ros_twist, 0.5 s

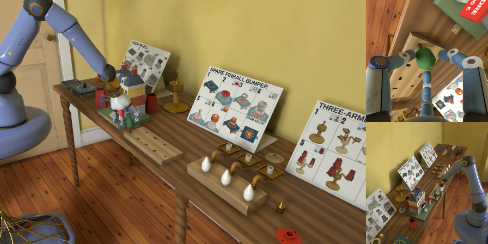R 532 -191 85, 37 2 -93, 93 3 37, 46, tips 0 -32 146, 27 16 146, -27 16 146. Base. Camera -68 -1307 701, 57 69 -44, 79 -62 4

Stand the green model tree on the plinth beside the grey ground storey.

twist: {linear: {x: 0.001, y: 0.000, z: -0.012}, angular: {x: 0.00, y: 0.00, z: 0.00}}
gripper: {position: 0.030}
thumb: {thumb_x: 0.000, thumb_y: 0.016, thumb_z: -0.002}
index: {index_x: -0.014, index_y: -0.008, index_z: -0.002}
middle: {middle_x: 0.014, middle_y: -0.008, middle_z: -0.002}
cmd_vel: {linear: {x: 0.000, y: 0.000}, angular: {z: 0.000}}
